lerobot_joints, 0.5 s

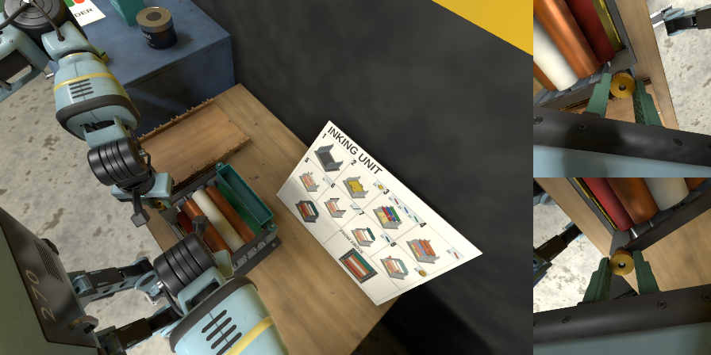R joints 113 47 -107 137 -95 78 -157, 309 -175 149, 0 0 -100, 92 -39 0, 29. L joints 112 21 -105 125 88 -77 157, 310 48 149, 0 0 -100, -80 59 0, 29. Torso joints 485. Base. Camera 355 -276 744, 31 32 -89, 77 -64 4
{"right_j1.pos": 112.8, "right_j2.pos": 46.8, "right_j3.pos": -107.2, "right_j4.pos": 136.8, "right_j5.pos": -94.9, "right_j6.pos": 78.4, "right_j7.pos": -157.3, "right_grip.pos": 27, "left_j1.pos": 112.2, "left_j2.pos": 21.2, "left_j3.pos": -104.6, "left_j4.pos": 125.2, "left_j5.pos": 88.3, "left_j6.pos": -76.5, "left_j7.pos": 157.0, "left_grip.pos": 26, "t1.pos": 485.0, "forward.pos": 0.0, "left.pos": 0.0, "turn_left.pos": 0.0}

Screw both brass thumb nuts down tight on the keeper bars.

{"right_j1.pos": 111.0, "right_j2.pos": 47.2, "right_j3.pos": -105.2, "right_j4.pos": 136.6, "right_j5.pos": -95.0, "right_j6.pos": 79.6, "right_j7.pos": -94.9, "right_grip.pos": 22, "left_j1.pos": 112.6, "left_j2.pos": 20.8, "left_j3.pos": -104.9, "left_j4.pos": 125.1, "left_j5.pos": 88.3, "left_j6.pos": -76.5, "left_j7.pos": 94.6, "left_grip.pos": 22, "t1.pos": 484.7, "forward.pos": 0.0, "left.pos": 0.0, "turn_left.pos": 0.0}
